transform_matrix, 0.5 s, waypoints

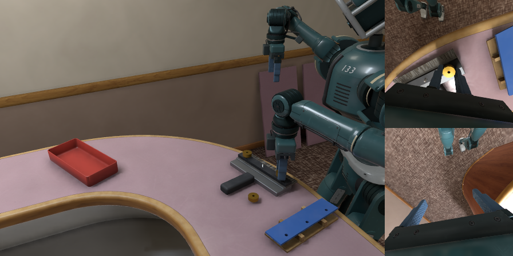R 304 -178 177, 0 0 -100, 0 100 0, 110. L 356 299 49, 0 -1 -100, 9 100 -1, 28. Base. Camera 541 1084 590, 6 -89 -45, -100 -5 -5
right matrix: -1.000 0.001 0.000 0.304 0.001 1.000 0.001 -0.178 0.000 0.001 -1.000 0.177; gripper: 0.110
left matrix: -0.996 0.087 0.002 0.356 0.087 0.996 -0.005 0.299 -0.002 -0.005 -1.000 0.049; gripper: 0.028
base: 0.000 0.000 0.000

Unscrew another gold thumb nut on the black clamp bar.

left matrix: -0.463 -0.886 0.005 0.355 -0.886 0.463 -0.008 0.299 0.005 -0.009 -1.000 0.049; gripper: 0.024
